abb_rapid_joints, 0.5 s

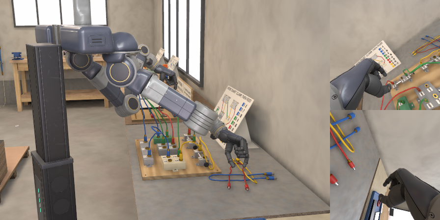R joints 36 58 -99 74 12 -109 67, 489 -345 984, -40 -59 -70, 78 -62 8, 14, tips 15 27 124, 16 67 125, 7 43 74, -10 40 66, -21 39 60. L joints -10 45 33 99 8 -106 -42, 552 226 1171, 13 -6 -99, -90 42 -14, 14, tips 15 -27 124, 15 -68 126, 7 -44 74, -10 -41 65, -21 -39 59. Torso joints 742. Base. Camera -430 -1286 1524, 52 82 -25, 85 -53 -1
T_ROB_R: MoveAbsJ [36.0,57.9,-98.6,73.5,11.7,-108.6,67.1], vmax, fine, tool0;
T_ROB_R: g_MoveTo 13.5;
T_ROB_R: Set_thumb [15.4,26.8,124.1];
T_ROB_R: Set_index [15.5,67.4,125.2];
T_ROB_R: Set_middle [6.6,43.4,74.0];
T_ROB_R: Set_ring [-10.0,40.2,65.8];
T_ROB_R: Set_little [-21.4,39.0,59.9];
T_ROB_L: MoveAbsJ [-10.2,45.2,33.4,99.4,8.5,-105.9,-41.9], vmax, fine, tool0;
T_ROB_L: g_MoveTo 13.8;
T_ROB_L: Set_thumb [15.2,-27.0,124.4];
T_ROB_L: Set_index [15.0,-67.9,125.6];
T_ROB_L: Set_middle [6.7,-43.7,74.3];
T_ROB_L: Set_ring [-9.8,-40.6,65.5];
T_ROB_L: Set_little [-21.2,-39.1,59.4];
Set_torso [742.0];
Set_base [0.0,0.0,0.0];

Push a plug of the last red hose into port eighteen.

T_ROB_R: MoveAbsJ [34.8,58.0,-98.1,71.9,12.0,-108.1,66.9], vmax, fine, tool0;
T_ROB_R: Set_thumb [15.2,26.1,124.0];
T_ROB_R: Set_index [15.2,67.2,125.1];
T_ROB_R: Set_middle [6.5,42.8,73.6];
T_ROB_R: Set_ring [-10.1,39.6,65.1];
T_ROB_R: Set_little [-20.9,39.0,59.5];
T_ROB_L: MoveAbsJ [-9.8,45.6,33.4,97.9,8.4,-105.1,-42.2], vmax, fine, tool0;
T_ROB_L: g_MoveTo 14.2;
T_ROB_L: Set_thumb [15.1,-27.1,124.4];
T_ROB_L: Set_index [14.8,-68.1,125.6];
T_ROB_L: Set_ring [-9.8,-40.7,65.1];
T_ROB_L: Set_little [-21.0,-39.4,59.3];
Set_base [30.3,11.7,0.0];
